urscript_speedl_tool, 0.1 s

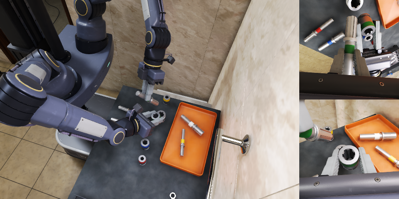R 31 754 417, 68 49 54, 67 -11 -74, 35. L -11 683 470, -19 86 -47, 52 -32 -79, 18. Camera 844, 0 83 55, 100 0 0

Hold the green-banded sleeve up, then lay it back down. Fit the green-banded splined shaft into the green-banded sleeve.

speedl(in_tool([0.038, -0.007, 0.002, -0.02, 0.05, -0.12]), a=5) # right
rq_move(255) # right
speedl(in_tool([-0.037, 0.078, -0.044, -0.09, -0.57, -0.48]), a=5) # left
rq_move(252) # left
